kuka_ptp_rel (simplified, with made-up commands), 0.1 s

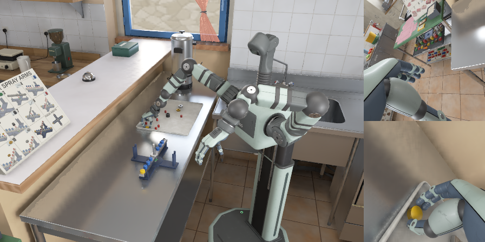R joints 138 46 -24 93 6 8 -12, 444 -589 21, 0 0 -100, 73 -68 0, 26, tips 13 20 105, 20 58 106, 5 60 106, -8 34 56. L joints 167 39 38 103 60 -24 -34, 494 266 354, 0 0 -100, -100 0 0, 81, tips 13 10 103, 18 -89 104, 3 -89 105, -11 -90 102. Torso joints 730. Base. Camera 975 1039 1005, -38 -79 -49, -90 43 0

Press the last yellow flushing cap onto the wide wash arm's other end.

R: PTP_REL {A1 -0.16, A2 0.02, A3 0.11, A4 -0.04, A5 0.00, A6 0.06, A7 0.03}
R: GRIP(5.6)
R: SET_thumb({thumb_x 0.1, thumb_y 1.7, thumb_z 0.0})
R: SET_index({index_x 0.0, index_y -2.3, index_z 0.0})
R: SET_middle({middle_x 0.0, middle_y -2.0, middle_z 0.3})
